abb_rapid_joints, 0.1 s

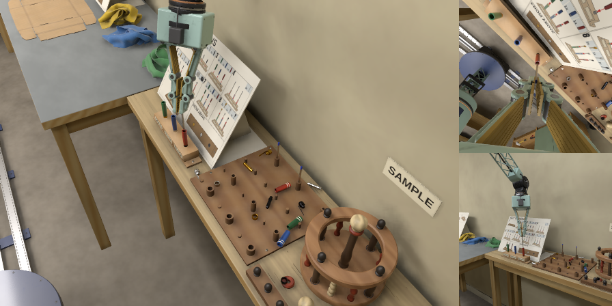R joints 0 41 94 -15 61 149, 764 -76 185, -26 -22 -94, 64 -77 0, 4. Torso joints 144. Camera 453 -895 869, 35 61 -71, 87 -49 0
MoveAbsJ [0.1,41.1,94.2,-14.6,61.2,149.0], vmax, fine, tool0;
g_MoveTo 4.0;
Set_torso [143.8];

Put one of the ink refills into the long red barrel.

MoveAbsJ [0.1,42.0,94.6,-14.9,59.9,149.5], vmax, fine, tool0;
g_MoveTo 0.0;
